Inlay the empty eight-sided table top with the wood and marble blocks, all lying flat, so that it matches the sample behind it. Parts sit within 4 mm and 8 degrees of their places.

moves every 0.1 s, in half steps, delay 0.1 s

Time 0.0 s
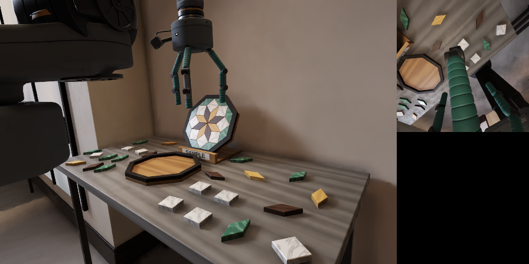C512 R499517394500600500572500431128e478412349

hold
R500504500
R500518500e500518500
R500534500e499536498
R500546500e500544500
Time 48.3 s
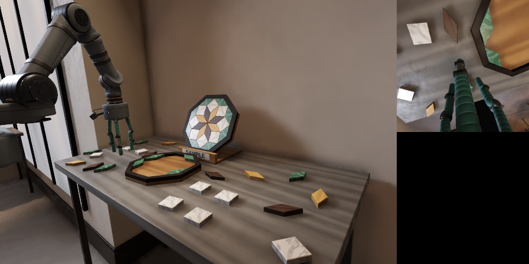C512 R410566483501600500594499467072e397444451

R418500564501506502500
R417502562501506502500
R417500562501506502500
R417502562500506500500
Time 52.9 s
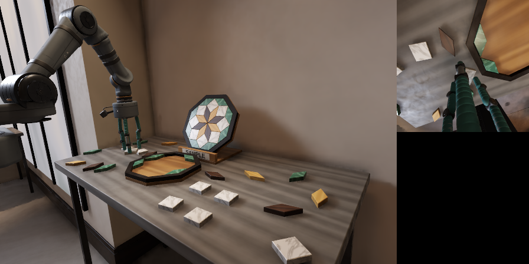C512 R428566480500600500592500460058e408447447

R581504452500498500500
R564506462
R549508472499498498500
R530510483
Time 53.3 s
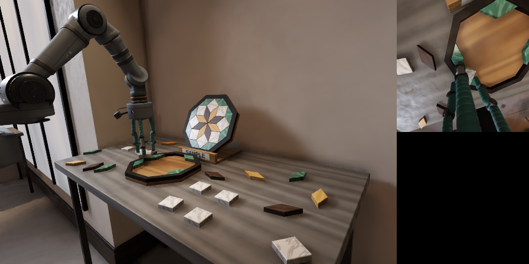C512 R443568471499600500592501462058e417449442

R514510493
R505506497
hold
hold
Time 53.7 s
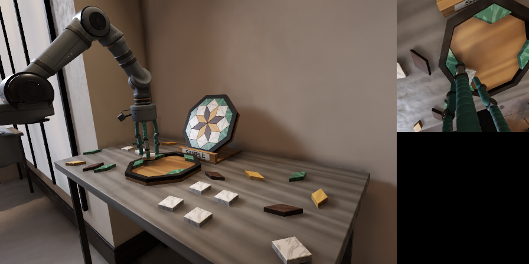C512 R445569470500600500592500462058e419450442

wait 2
R502504499500498500500
R502508499
R502510499
R500510500
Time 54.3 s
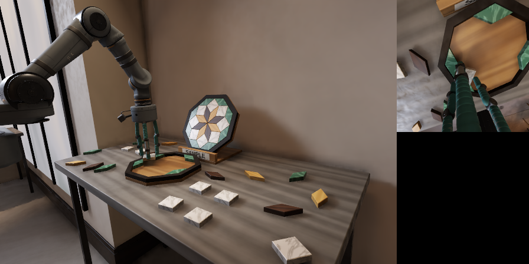C512 R445570470500600500593500463058e420451442

R500510500
R498508501
R497508499
R497506499
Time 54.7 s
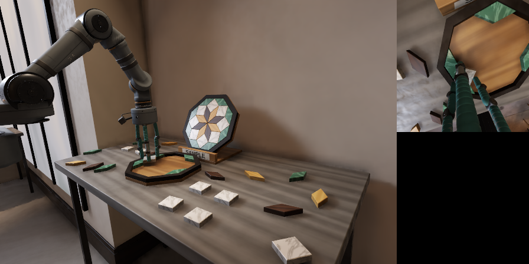C512 R445572470500600500593500463058e420452443

R498502501
hold
hold
R500500500
R500500500500498500515
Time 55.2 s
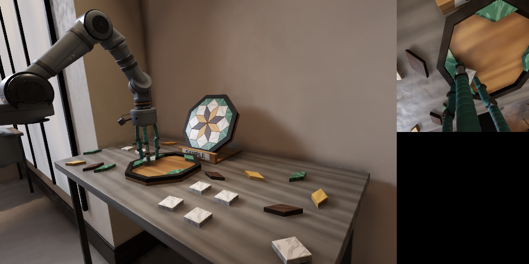C512 R445573470500600500593500463058e420452443

R500500500500498500508
hold
hold
hold
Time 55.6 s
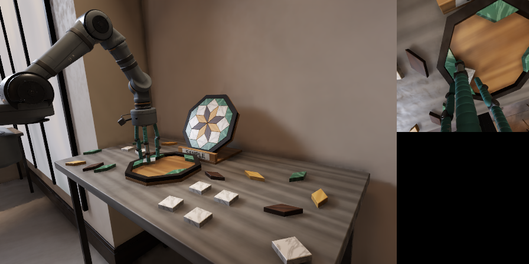C512 R445573470500600500593500464066e420453443

hold
R492488506500502500490
R478478515500504500500
R456476528500508500500
R438480541500512500500
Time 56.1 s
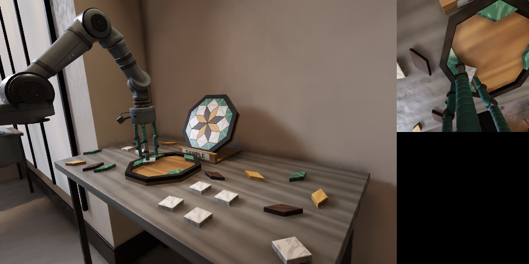C512 R442570472500600500592500461056e416450444

R425486552500514500500
R417490558500514500500
R413492560500514500500e448498534
R412494558501514502500e450500535
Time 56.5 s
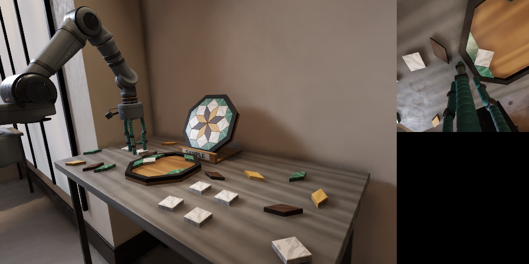C512 R425567484501600500588500452056e404447451

R414496557501514502500e449500538
R415498559501516502500
R413500560501514502500
R412500558501514502500
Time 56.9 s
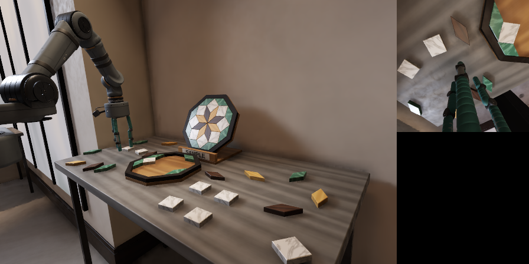C512 R406566497500600500581500442056e393448460

R414498557500514500500
R415500559500514500500
R413502560501514502500
R413502560501514502500
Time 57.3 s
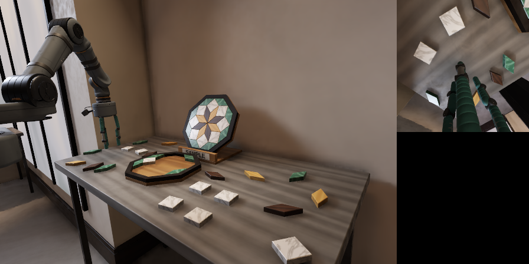C512 R387566509501600500575499433056e380450470

R415504559501514502500
R414506557500514500500
R420508554502516499500
R429508550503516501500
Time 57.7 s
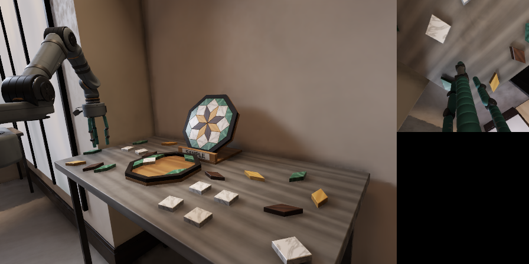C512 R368567522500600499567499426056e368455479

R443510539503514501500
R457514530501512502500
R476514518500510500500
R488512508502506499500
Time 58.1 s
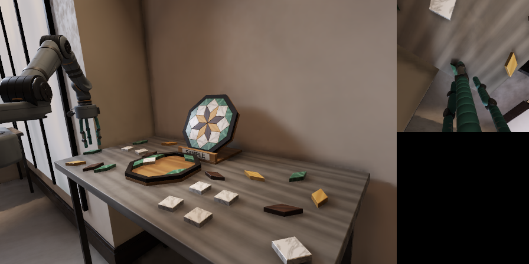C512 R357570530500600499558500419056e361460484

R496508502
hold
hold
hold
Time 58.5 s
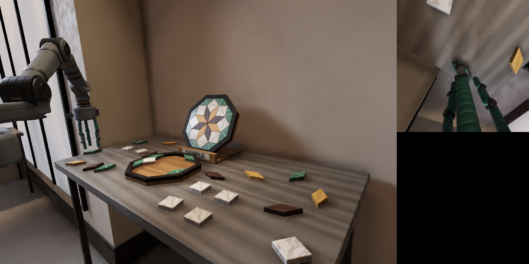C512 R356571530500600500557500418056e361460485

hold
R503512501
R504524503499500503500
R503528501
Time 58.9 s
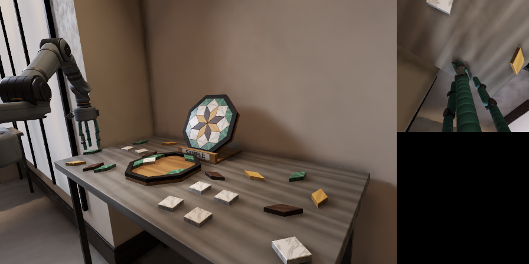C512 R356574531500600500557500418056e361462486

R502524499
R500512500
hold
hold
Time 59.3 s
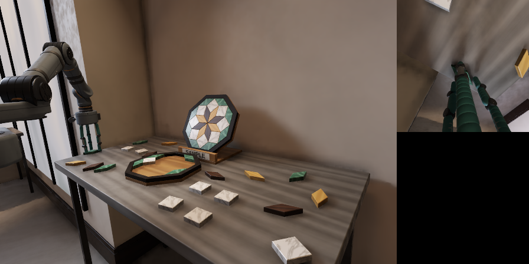C512 R357577531499600500557500418056e361463487

hold
R500502500500500500482
hold
hold
hold
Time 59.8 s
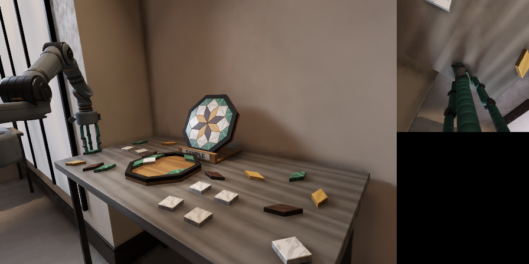C512 R357577531499600500557500418044e361464487

hold
hold
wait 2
R506486495500498500500
R517470490500494500500
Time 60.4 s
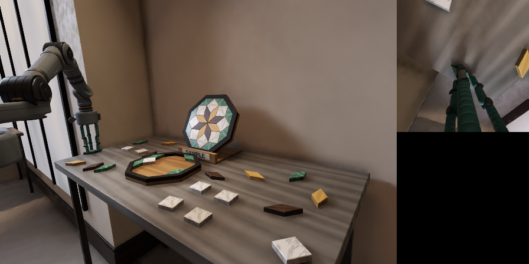C512 R357577530499600500557500418041e362463486

R536464474500482500500
R557468457500472500500
R572476443500466500500
R577482434499466498500
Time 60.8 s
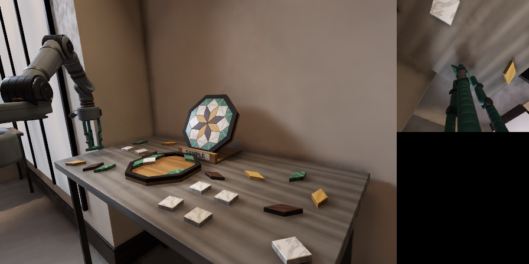C512 R366570524499600501569501428041e370455478

R579486429497466499500
R575488426497466499500
R577492425498466501500
R576494423498466501500
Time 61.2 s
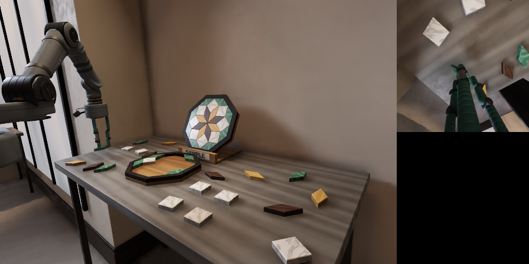C512 R383567508500600501586501449041e382448467

R574496424497468499500
R574496424499466498500
R574496422499466498500
R573496421497466499500
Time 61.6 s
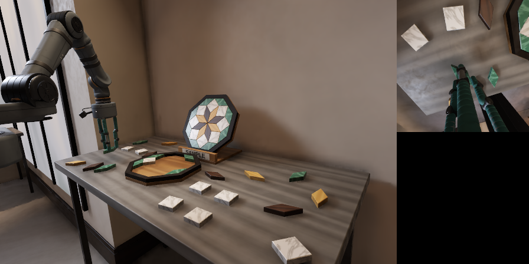C512 R399566491500600501596501473041e393444454

R573498421497466499500
R571500421499466498500
R569500418500468500500
R568500416500468500500
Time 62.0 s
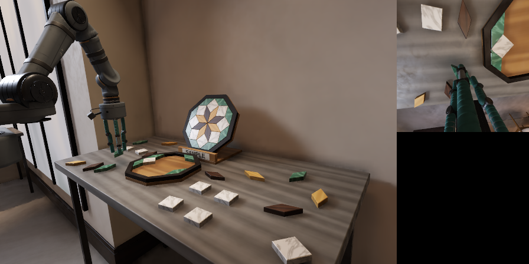C512 R415566474500600501600500498041e403442442

R568502416499466498500
R567504419499466498500
R559504420497466499500
R553504426497466499500
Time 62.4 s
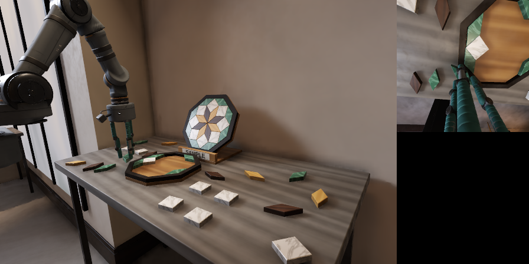C512 R430566456500600501597500523041e412442429

R542506440499466498500
R531508454499468498500
R517510472499476498500
R508508485499486498500
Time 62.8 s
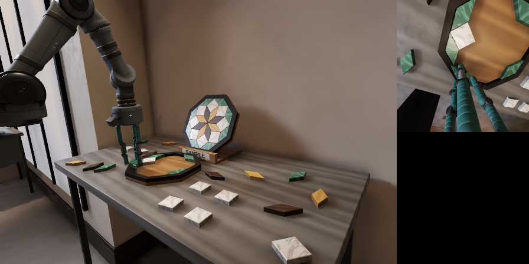C512 R438568443500600501589500546041e417443422

R502504495498494501500
R500502500498498501500
hold
R500500500
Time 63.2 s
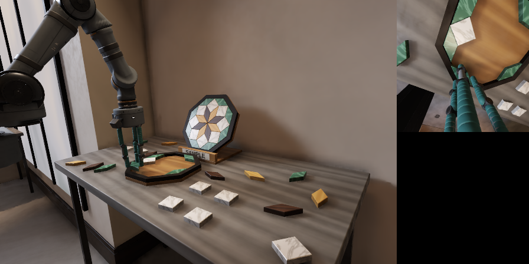C512 R438569442500600500586500550041e418443422

hold
hold
R501502497
R501506497500498500500
R501510497
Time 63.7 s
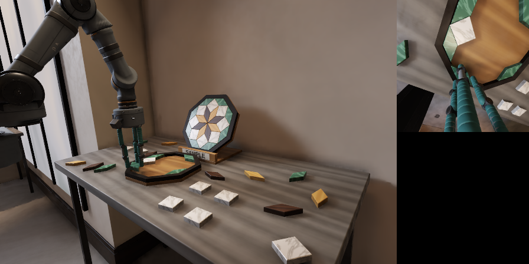C512 R439569442500600500586500551041e418444422

R500510500
R500510500
R500510500
R500510500
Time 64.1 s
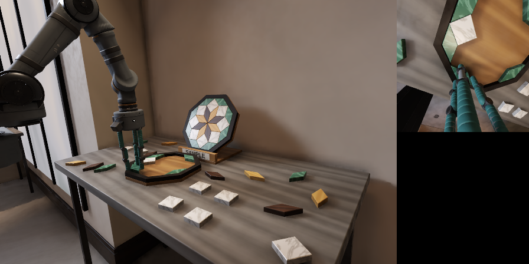C512 R439572442500600500586500551041e419445424

R500508500
hold
hold
hold
R500500500502500499515
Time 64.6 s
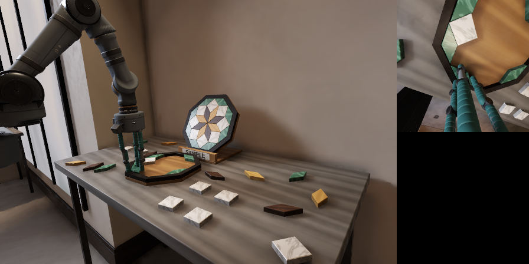C512 R439573442500600500586500551041e420446424

R500500500500500500509
R500500500500500500500
hold
hold
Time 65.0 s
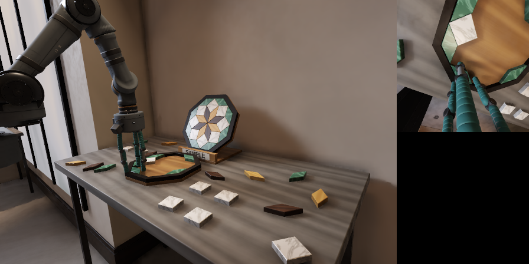C512 R439573442500600500586500551057e420446424

hold
hold
hold
hold
R493486503500502500506
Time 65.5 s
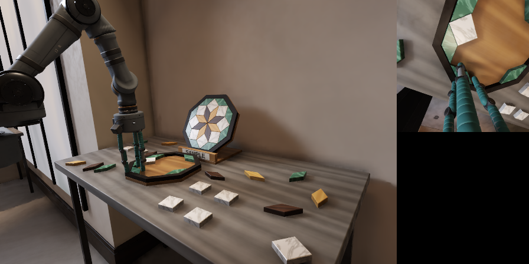C512 R439573442500600500586500551051e420446424

R482472509
R462470523500506500500
R443476534500512500500
R428484544498514501500
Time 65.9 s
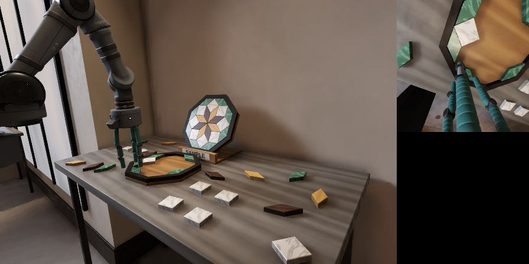C512 R433568445500600501588499548057e412441425

R419492548498516501500
R413496551501516502500e450494535
R415500550501514502500e453498536
R420506545501514502500e457502536
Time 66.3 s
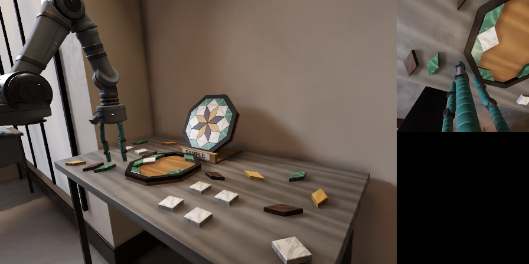C512 R415566456501600500593499537057e401439433

R428510544501514502500e462508536
R443516534499514503500e473512535
R459518524499514503500
R477518513501510502500
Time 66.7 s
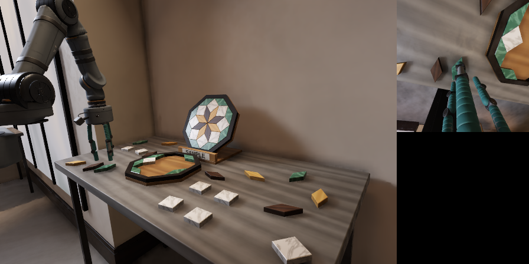C512 R401569464501600499596500527057e394441441

R492514506503506501500
R498508501
hold
hold
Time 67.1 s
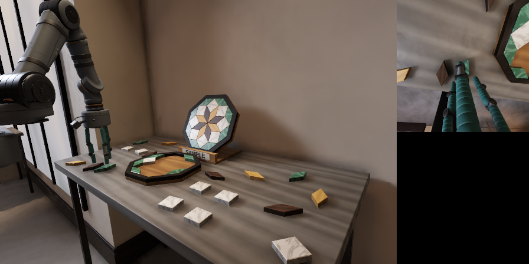C512 R399571465500600500597500523057e394442443

hold
hold
R502514499500502500500
R502528499
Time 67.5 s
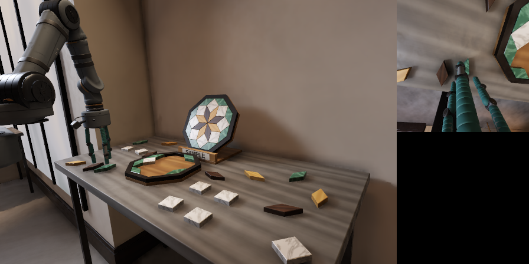C512 R399571465500600500597500523057e394443444

R500530500
R500522500
R500512500500500500500
hold
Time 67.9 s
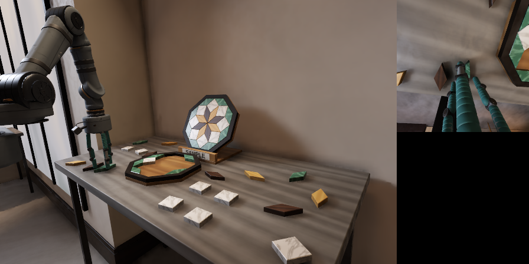C512 R399577465500600500598500522057e395447448

hold
hold
R500500500500500500482
R500502500
hold
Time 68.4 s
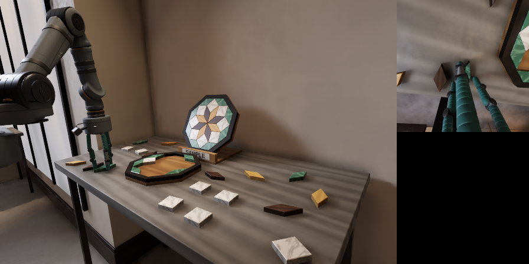C512 R399577465500600500598500522053e395447448

hold
hold
hold
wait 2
R500482500500502500500
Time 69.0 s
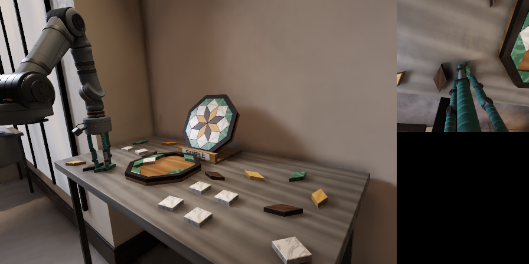C512 R399577465500600500598500522041e395447448

R505466497500506500500
R529460491500518500500
R554462483500530500500
R578470473500536500500
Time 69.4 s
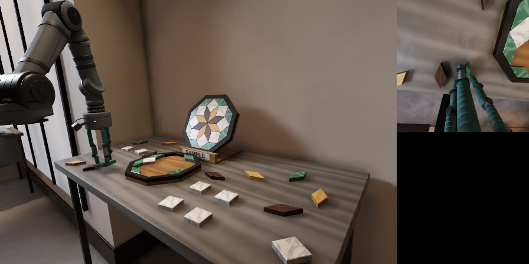C512 R403570464500600500599500512041e398442440

R589480464498536501500
R590488457500534500500
R588492453500534500500
R588494447499536498500
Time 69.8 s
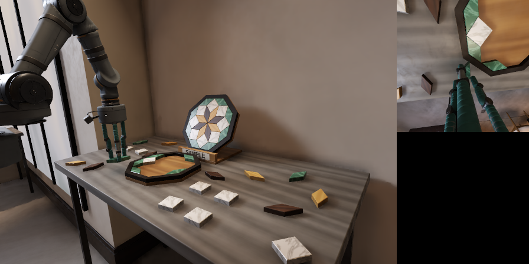C512 R422566456499600500599501486041e409441430

R587496445499536498500
R583500442499536498500
R580502441499534498500
R573502440499534498500
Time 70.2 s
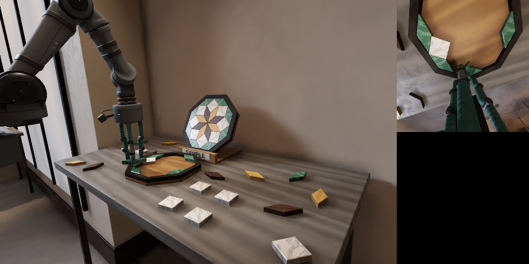C512 R441566444499600500591501459041e419443421

R563504443499534498500
R550508451499536498500
R535510461499534498500
R518510478499524498500
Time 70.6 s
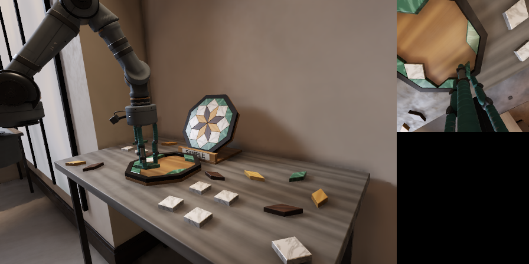C512 R453567432499600500577501437041e425445414

R508510489499514498500
R503506496
R500502500500502500500
hold
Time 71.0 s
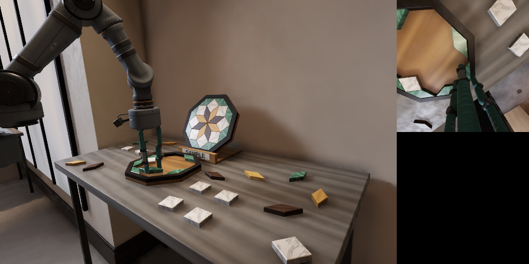C512 R455569430499600500571500429041e427446414

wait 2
R500502500
R499506498
R500510500
R500510500
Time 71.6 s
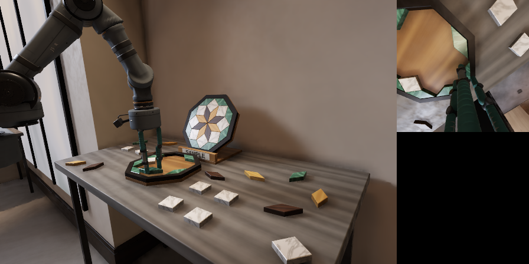C512 R455570430499600500571500429041e427447414

R500510500
R498508501
R498506501
R500506500
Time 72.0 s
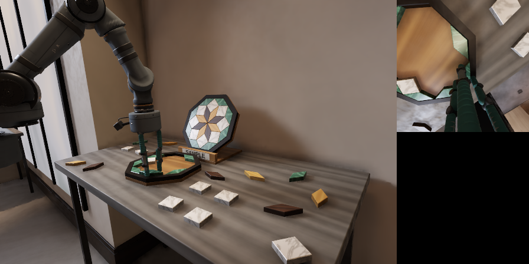C512 R455572430499600500571500429041e428448415

hold
hold
hold
R500500500500500500515
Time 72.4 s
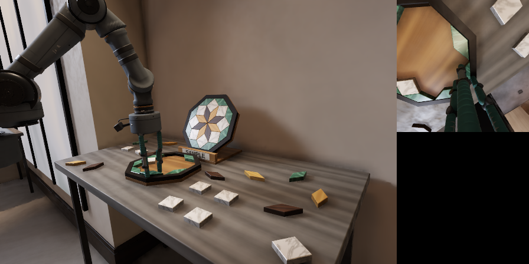C512 R455573430499600500571500429041e429448415

R500500500500500500509
hold
hold
hold
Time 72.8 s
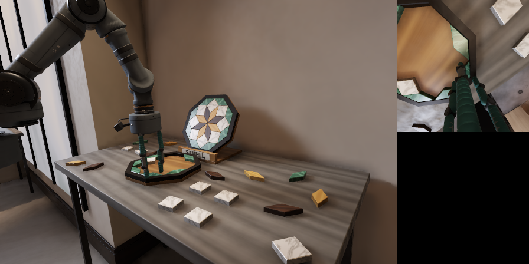C512 R455573430499600500571500429051e429448415

hold
R503486492500500500521
R510474480500498500500
R521472456500494500500
R532478433500490500500
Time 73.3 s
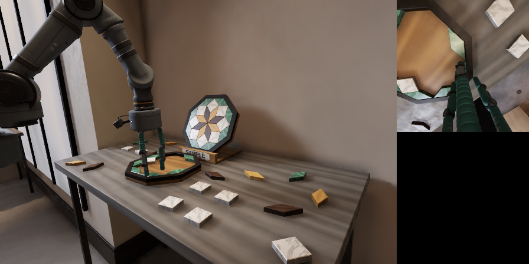C512 R457569425500600500572500431065e428446410

R542486417500488500500
R547492409500488500500
R548496406500488500500
R548500406499488498500
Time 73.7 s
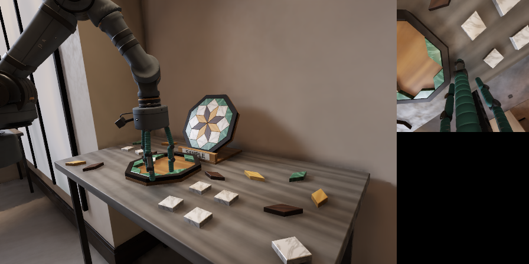C512 R467566406499600500578501438072e431447396

R545506414499488498500
R540510423499490498500
R534514437499490498500
R524518453499488498500
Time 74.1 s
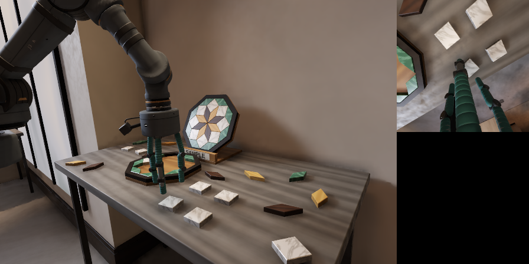C512 R476568389500600501583501445072e436451385

R514518473499492498500
R506514490499496498500
hold
hold
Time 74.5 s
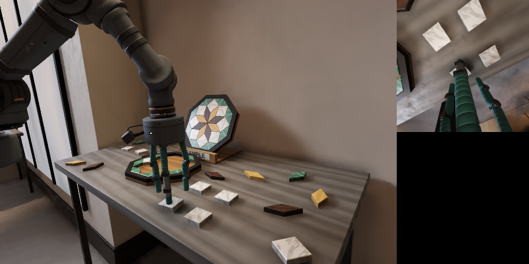C512 R478571385500600500586500449072e438453383

hold
hold
hold
R499514503
R498528505499500503500
